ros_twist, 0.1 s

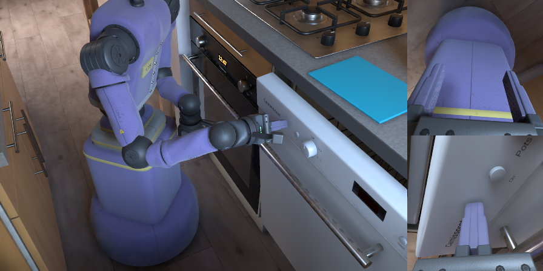R 513 -78 740, 65 74 -21, 27 -47 -84, 0. L 226 3 501, 0 0 -100, 0 -100 0, 68. Camera 608 -852 1366, -28 70 -66, 94 35 -3

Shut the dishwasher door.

right_twist: {linear: {x: 0.102, y: 0.095, z: 0.009}, angular: {x: 0.34, y: -0.28, z: 0.01}}
right_gripper: {position: 0.000}
left_twist: {linear: {x: 0.000, y: -0.001, z: 0.000}, angular: {x: 0.00, y: 0.00, z: 0.00}}
left_gripper: {position: 0.068}
